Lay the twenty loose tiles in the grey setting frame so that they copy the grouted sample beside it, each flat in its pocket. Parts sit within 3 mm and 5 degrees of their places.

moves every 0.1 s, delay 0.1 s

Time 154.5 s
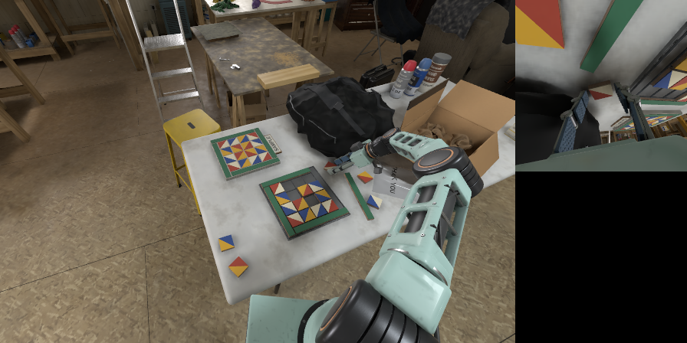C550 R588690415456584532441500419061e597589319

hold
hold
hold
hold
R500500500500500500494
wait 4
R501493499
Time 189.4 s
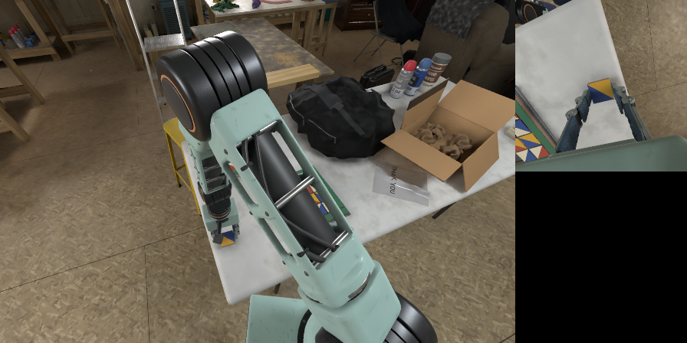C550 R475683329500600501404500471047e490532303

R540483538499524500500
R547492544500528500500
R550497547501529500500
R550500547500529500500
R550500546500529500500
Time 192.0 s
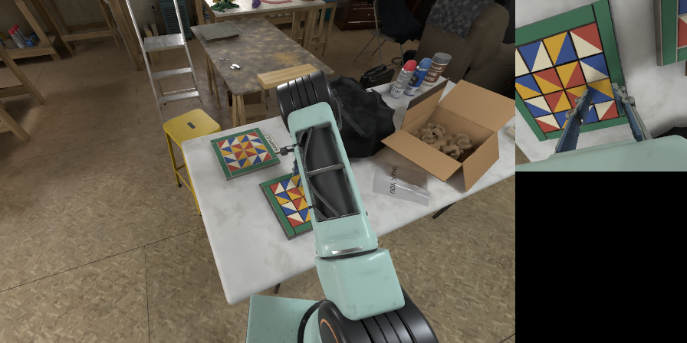C550 R544687396500600500461500592047e523558334

R500501500500500500510
R500500500500500500506
hold
hold
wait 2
R496500498
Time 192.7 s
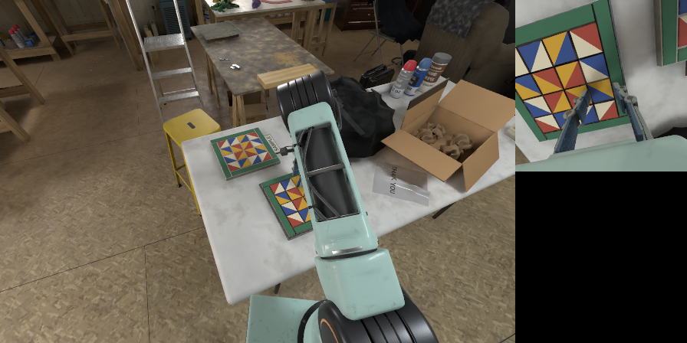C550 R544687396500600500461500592053e523558334

R493500496500500500491
R494500497
hold
hold
hold
R500500500500500500496
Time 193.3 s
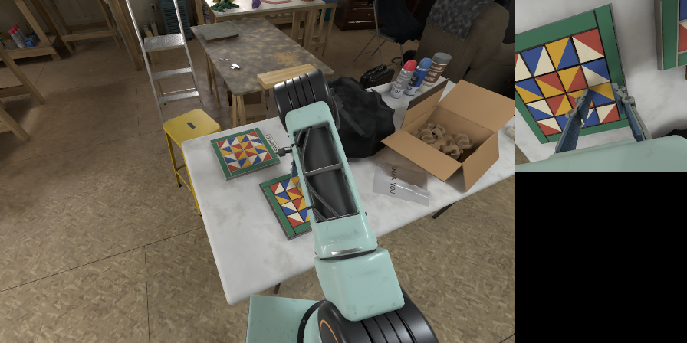C550 R542687395500600500461500592047e521557334

hold
hold
hold
R501500501
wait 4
R501500500
R501500500499500500510
R500500500499500500506
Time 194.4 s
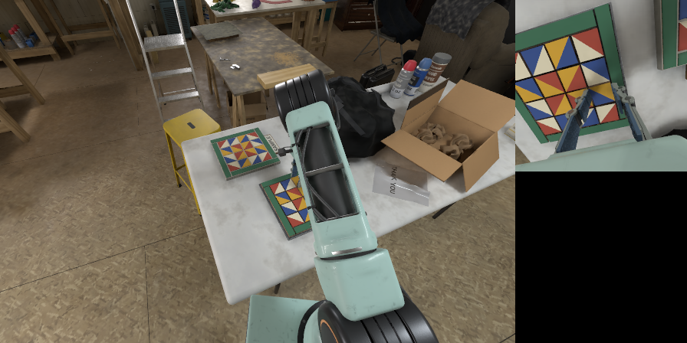C550 R542687395500600500461500592047e522557334

R500500500500500500500
hold
hold
hold
R500491500
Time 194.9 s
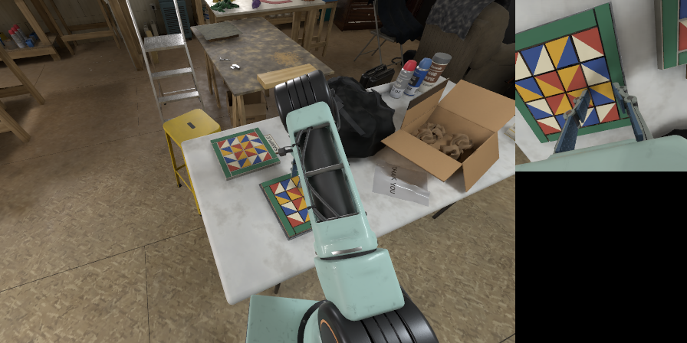C550 R542687395500600500461500592053e522558334

R500480499500500500540
R499467494500500500540
R499457487500500500540
R499451476500500500540
R499453465499500500540
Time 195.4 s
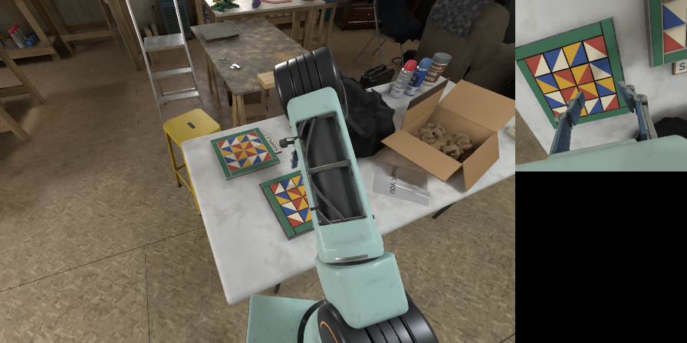C550 R542674392500600500461500592076e521546329

R499460463499500500540
R499470468499500500534
R500483479
R500493490
hold
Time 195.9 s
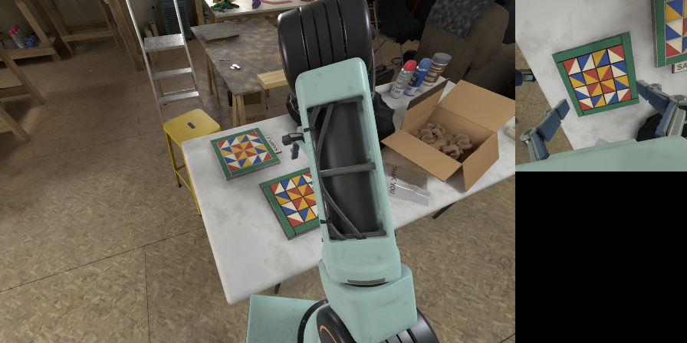C550 R542655375500600501461499592138e520526314

hold
hold
hold
hold
hold
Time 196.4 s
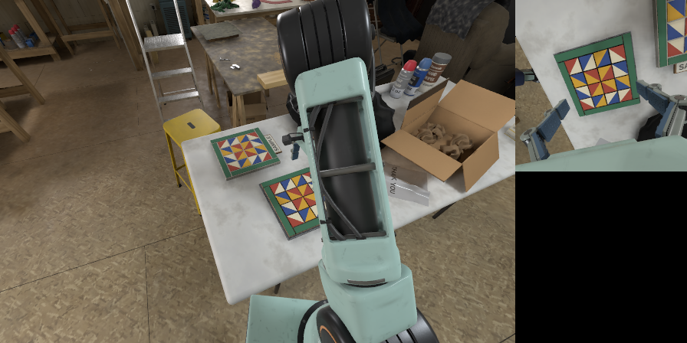C550 R542655375500600500461500592138e520526314

hold
hold
hold
hold
hold
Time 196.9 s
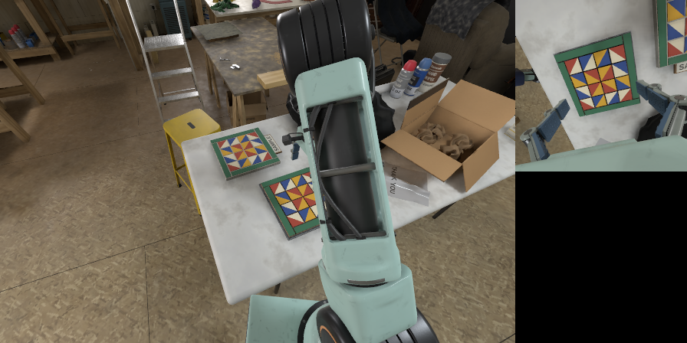C550 R542655375500600500461500592138e520526314

done
